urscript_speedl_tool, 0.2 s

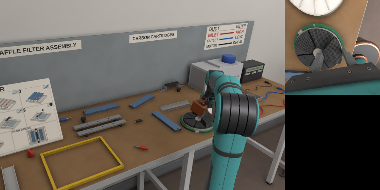R 375 685 1168, 0 100 0, 77 0 -64, 60. Base. Camera 743, 2 44 90, 100 -4 0

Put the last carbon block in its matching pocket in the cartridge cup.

speedl(in_tool([0.001, -0.002, 0.022, 0.00, 0.00, 0.00]), a=5)
rq_move(138)
set_base([0.000, 0.000, 0.00])
